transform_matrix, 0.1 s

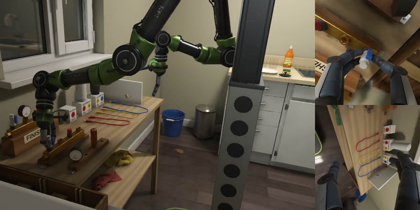R 352 -107 1048, 61 0 -80, 80 0 61, 126, tips 0 -75 146, 12 74 147, -12 74 147. L 572 324 881, 6 -10 -99, -42 90 -12, 16, tips 0 15 142, 12 -18 145, -12 -18 145. Base. Camera -87 1045 1377, 28 -90 -34, -95 -32 5
right matrix: -0.002 0.795 0.606 0.352 1.000 -0.002 0.005 -0.107 0.005 0.606 -0.795 1.048; gripper: 0.126; thumb: 0.000 -0.075 0.146; index: 0.012 0.074 0.147; middle: -0.012 0.074 0.147
left matrix: -0.904 -0.423 0.059 0.572 -0.427 0.899 -0.101 0.324 -0.010 -0.116 -0.993 0.881; gripper: 0.016; thumb: 0.000 0.015 0.142; index: 0.012 -0.018 0.145; middle: -0.012 -0.018 0.145
base: 0.000 0.000 0.000

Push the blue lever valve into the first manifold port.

right matrix: -0.002 0.795 0.607 0.351 1.000 -0.001 0.005 -0.107 0.004 0.607 -0.795 1.048
left matrix: -0.904 -0.423 0.058 0.570 -0.427 0.899 -0.101 0.325 -0.010 -0.116 -0.993 0.902; gripper: 0.034; thumb: 0.000 0.025 0.145; index: 0.012 -0.028 0.146; middle: -0.012 -0.025 0.146
